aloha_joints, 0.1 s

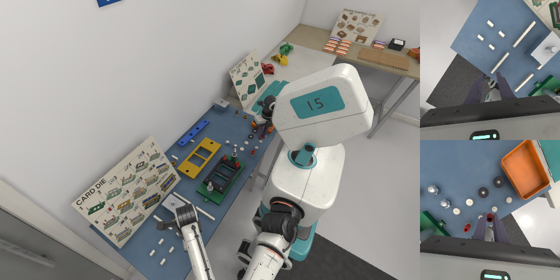R joints 114 88 -111 137 -88 91 -86, 293 -338 951, 0 0 -100, -70 -71 0, 18. L joints 132 90 -118 128 98 -101 83, 311 384 1001, 0 0 -100, 70 -71 0, 38. Torso joints 373. Base. Camera 126 569 1896, 33 -57 -75, -86 -51 2
[2.300, 1.579, -2.061, 2.233, 1.711, -1.760, 1.446, 0.29, 1.982, 1.533, -1.937, 2.392, -1.533, 1.591, -1.508, 0.14, 0.373, 0.000, 0.000, 0.000]

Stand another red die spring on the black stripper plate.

[2.299, 1.579, -2.062, 2.232, 1.711, -1.759, 1.444, 0.29, 2.102, 1.335, -2.005, 2.416, -1.429, 1.539, -1.345, 0.00, 0.373, 0.000, 0.000, 0.000]
